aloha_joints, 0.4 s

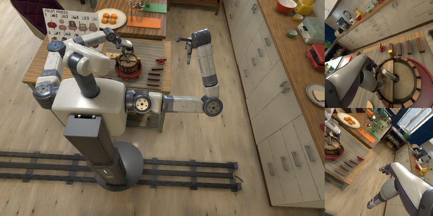R joints -43 87 92 113 94 -101 21, 375 -459 1286, 0 0 -100, 100 0 0, 96, tips 15 -12 123, 21 106 124, 4 106 125, -13 107 122, -28 104 102. L joints 84 14 -87 71 89 -52 -6, 623 -80 1016, -2 -3 -100, -47 88 -2, 16, tips 15 -25 124, 15 -69 126, 7 -44 69, -10 -40 61, -22 -40 56. Torso joints 747. Base. Camera -428 -269 2023, 51 -6 -86, 2 -100 8
[1.463, 0.236, -1.515, 1.245, 1.556, -0.907, -0.098, 0.17, 0.015, -0.025, 0.124, 0.015, -0.069, 0.126, 0.007, -0.044, 0.069, -0.010, -0.040, 0.061, -0.022, -0.040, 0.056, -0.744, 1.515, 1.605, 1.978, 1.648, -1.771, 0.358, 1.00, 0.015, -0.012, 0.123, 0.021, 0.106, 0.124, 0.004, 0.106, 0.125, -0.013, 0.107, 0.122, -0.028, 0.104, 0.102, 0.747, 0.000, 0.000, 0.000]

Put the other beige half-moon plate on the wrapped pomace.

[1.476, 0.241, -1.501, 1.244, 1.567, -0.922, -0.117, 0.17, 0.015, -0.025, 0.124, 0.015, -0.068, 0.126, 0.007, -0.044, 0.074, -0.010, -0.040, 0.066, -0.021, -0.039, 0.058, -0.744, 1.515, 1.605, 1.979, 1.648, -1.771, 0.359, 1.00, 0.015, -0.012, 0.123, 0.021, 0.106, 0.124, 0.004, 0.106, 0.125, -0.013, 0.107, 0.122, -0.028, 0.104, 0.102, 0.747, 0.000, 0.000, 0.000]
